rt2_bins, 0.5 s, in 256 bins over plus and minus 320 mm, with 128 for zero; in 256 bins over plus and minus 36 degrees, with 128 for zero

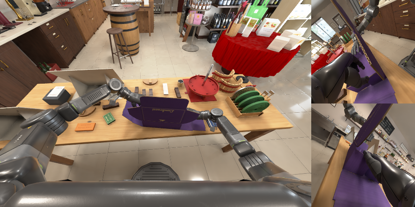R 430 -179 815, 6 58 -81, 24 78 58, 28, tips 54 104 74, 26 140 101, 4 153 102, -18 145 97, -40 122 86. L 438 83 920, -11 -20 -97, 8 98 -21, 13, tips 15 -27 124, 15 -67 126, 7 -43 74, -10 -40 66, -21 -39 59. Base. Head 0 52. Camera 66 0 1464, 62 0 -78, 0 -100 0

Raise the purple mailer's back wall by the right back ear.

0 128 128 128 128 128 128 172 128 128 128 128 128 128 128 128 128 128 128 128 128 128 128 128 128 129 128 128 128 219 128 128 128 128 128 128 128 128 128 128 128 128 128 128 128 128 128 128 128 128
